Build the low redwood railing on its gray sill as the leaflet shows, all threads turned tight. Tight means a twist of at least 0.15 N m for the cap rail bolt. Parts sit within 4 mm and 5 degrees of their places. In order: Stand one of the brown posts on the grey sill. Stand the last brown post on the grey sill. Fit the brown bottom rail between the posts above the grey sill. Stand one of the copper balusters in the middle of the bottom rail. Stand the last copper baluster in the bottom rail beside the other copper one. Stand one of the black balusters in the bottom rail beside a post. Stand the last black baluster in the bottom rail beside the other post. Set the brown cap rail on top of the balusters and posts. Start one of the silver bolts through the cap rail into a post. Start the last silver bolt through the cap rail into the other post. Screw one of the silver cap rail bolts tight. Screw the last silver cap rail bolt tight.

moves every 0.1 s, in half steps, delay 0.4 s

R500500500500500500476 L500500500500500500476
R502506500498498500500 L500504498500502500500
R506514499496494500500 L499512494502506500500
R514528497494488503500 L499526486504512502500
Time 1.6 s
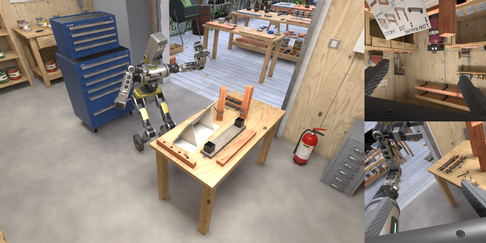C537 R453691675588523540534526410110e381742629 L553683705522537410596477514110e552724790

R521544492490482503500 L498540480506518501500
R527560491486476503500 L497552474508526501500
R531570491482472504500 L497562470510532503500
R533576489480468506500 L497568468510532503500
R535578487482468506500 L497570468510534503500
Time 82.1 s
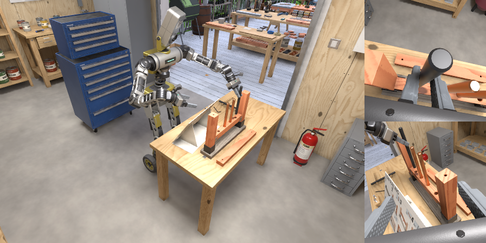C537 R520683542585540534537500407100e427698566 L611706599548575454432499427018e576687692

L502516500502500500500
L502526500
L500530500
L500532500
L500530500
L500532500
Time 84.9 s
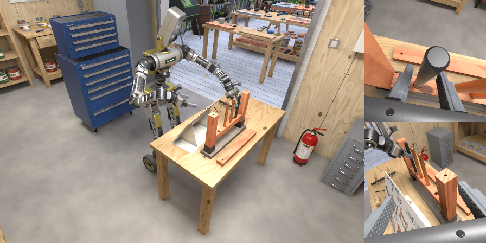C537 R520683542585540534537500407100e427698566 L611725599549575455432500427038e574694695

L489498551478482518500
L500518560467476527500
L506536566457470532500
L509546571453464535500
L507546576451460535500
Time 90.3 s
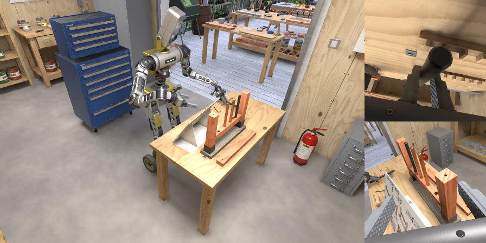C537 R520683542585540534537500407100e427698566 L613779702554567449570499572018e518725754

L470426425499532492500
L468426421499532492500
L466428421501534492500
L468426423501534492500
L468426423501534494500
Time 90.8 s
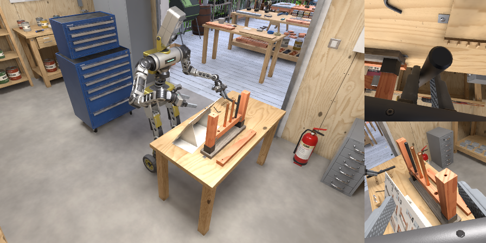C537 R520683542585540534537500407100e427698565 L607759686544565438584494553018e521722757

L466428423501532494500
L467428425501532492500
L466430423501534490500
L468434421505534485500
L468442417508536479500e567490447
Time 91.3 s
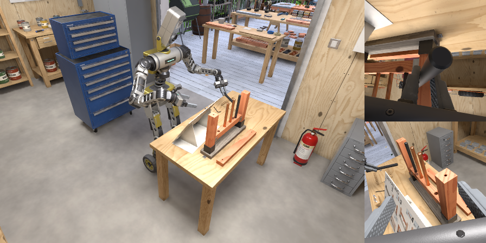C537 R520683542585540534537500407100e427698565 L598739665527564428596487525018e535719756

L466448415509538473500
L465456411511538467500
L465460409514538460500
L465462407514538460500
L467462407514540460500e542486393
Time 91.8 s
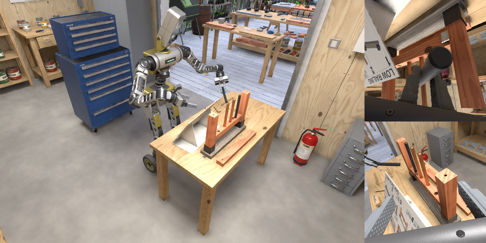C537 R520683542585540534537500407100e427698565 L589722642513565425595470490018e553715743

L465462407514540458500
L465462407514540458500
L467462407514538458500
L469464409514540458500
L473470414516542458500
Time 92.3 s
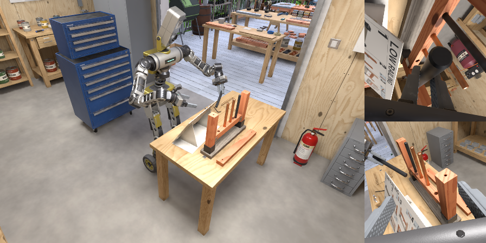C537 R520683542585540534537500407100e427698566 L579712617512571431567443453018e567710717

L480478420516542456500
L487488425516544454500
L493496430516546454500
L498502434518546454500e488464443
L500506436517548452500
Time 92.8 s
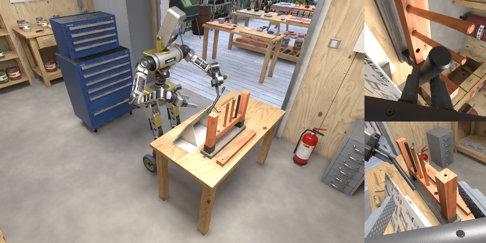C537 R520683542585540534537500407100e427698566 L571704593516576437517435426018e571697690

L500508436517548452500
L502508438517548452500
L502506438517548452500
L502506438518548454500
L500504444516542458500
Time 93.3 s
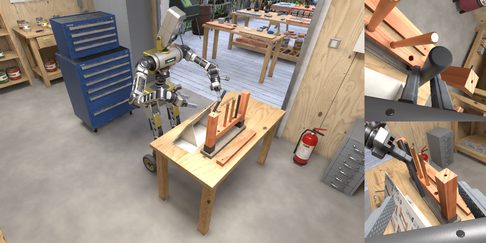C537 R520683542585540534537500407100e427698566 L571705574524577441456454422018e568686674

L501504452513534465500
L501504466508526475500
L500502480505516485500
L499500490503508494500
hold
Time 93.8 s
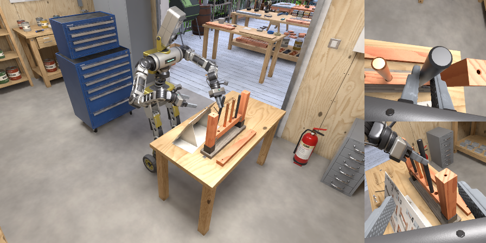C537 R520683542585540534537500407100e427698566 L571706558532575442417492445018e561677661

L500500500500500500500
hold
hold
hold
L498502500
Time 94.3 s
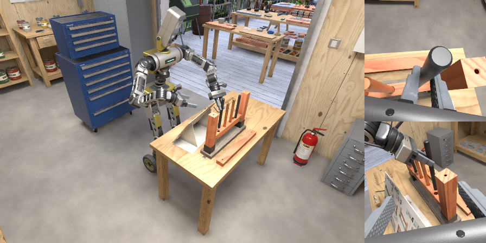C537 R520683542585540534537500407100e427698566 L571706555532575442413500451018e558675659

hold
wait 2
L498506502
L498514502
L500524502
L500530502
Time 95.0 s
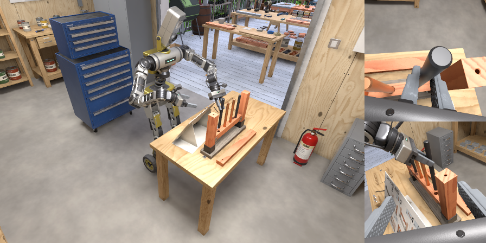C537 R520683542585540534537500407100e427698566 L571707556532575442413500451018e559675659

L500530502
L500528502
L500530502e496522504
L500534500
L498538500
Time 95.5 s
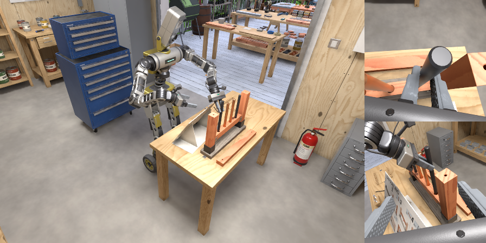C537 R520683542585540534537500407100e427698566 L571713556532575442413500451018e559679660

L500536500
L500530500
L500518500
L498508500
hold
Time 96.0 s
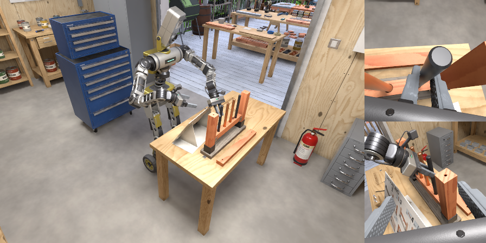C537 R520683542585540534537500407100e427698566 L571722556532575442413500451018e557684660

hold
L500504500
L500504500500500500520
hold
hold
hold
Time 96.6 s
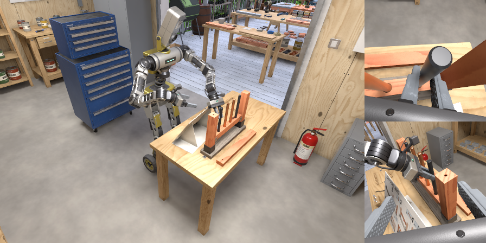C537 R520683542585540534537500407100e427698566 L571724556533574442413500451018e557685660

hold
hold
hold
hold
R490504499500504502488 L499494506
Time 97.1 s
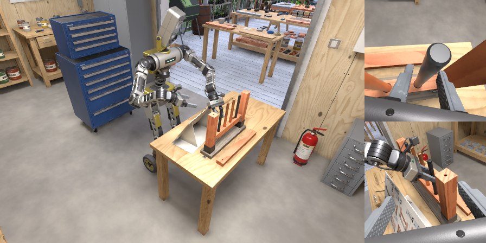C537 R520683542585540534537500407100e427698566 L571725556533574442413500451038e557685660

R478508498502510504500 L493486513
R459516496502518504500 L488472519
R443522494502524504500 L484460526
R427526491505530508500 L481442530
R419528490507534507500e401506540 L479426530
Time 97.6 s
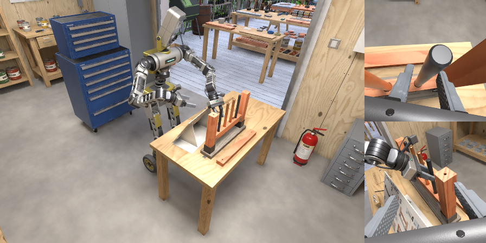C537 R518684542585541531534501406088e424698566 L570724558533574442413500451038e558685662

R415530490505536508500e406506549 L477414528
R415534490505536510500e415508555 L476406524e513464505
R413534490505536510500e429514559 L478400522e508460499
R413534490507538509500e444526566 L478400520
R410534489507538509500 L478398520
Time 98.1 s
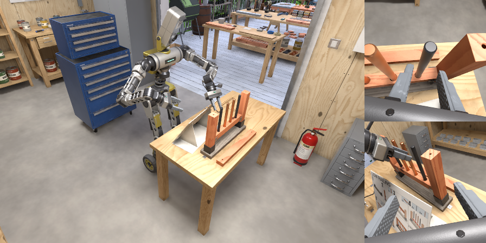C537 R498691539589546507505506400088e400700576 L565707565533574442413500451038e565679666

R410536489505536510500 L478400520
R408536489505536510500 L480410518
R409536491507538507500 L483426514
R409536491507538509500 L489448511
R407536491507538509500 L495466507
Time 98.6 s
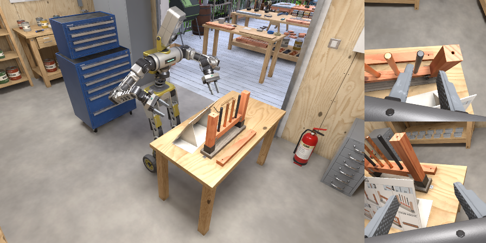C537 R474700537582553479470510405088e385707593 L559679571533574442413500451038e566666665

R407536491507538509500 L498484502
R407536491505538510500
R409534493505536510500
R407534493507536507500 L500500500
R407534493507538507500
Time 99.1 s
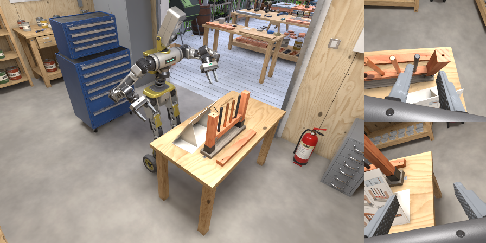C537 R448709534566561456438511422088e380713611 L556666574533574442413500451038e565658664

R407532493505538510500
R407532495505538510500
R405532495505538510500
R405532495505536510500
R407530495505536508500
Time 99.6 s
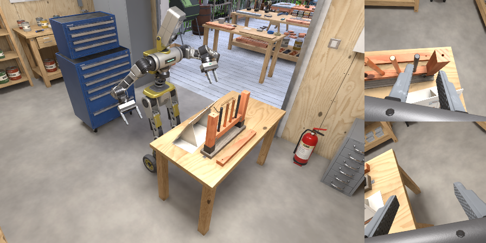C537 R423718532542568440414508449088e379715625 L556666574533574442413500451038e565658664

R417528498505534508500
R432524499505528508500
R450518499505520506500
R468512499502512504500
R484506500500506502500
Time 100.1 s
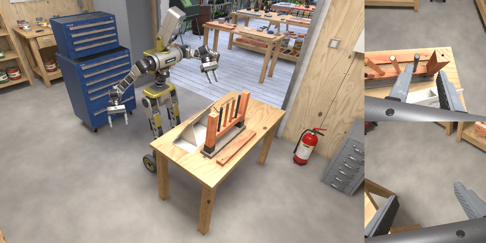C537 R398726531515573433402503481088e380716633 L556666574533574442413500451038e565658664

hold
hold
hold
B497500497
B489500490
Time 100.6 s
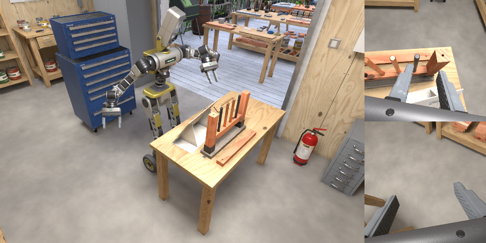C537 R390729531505574433400500492088e380716634 L556666574533574442413500451038e565658664

B479500479
R496498502 L494498503 B468501468
L494498501 B458502458
B450502449
R496500502 B443503443
B438504438
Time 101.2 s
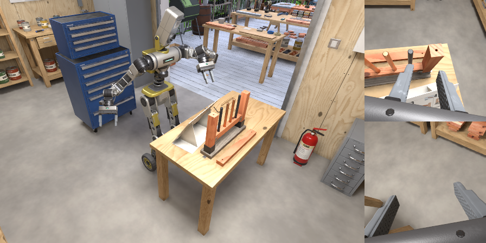C537 R376729541501574433400500498088e371716644 L544666574529575440410500456038e558658664

L498498502 B435504435
R500498502 B434504433
B435504433
B437504436
B442503441
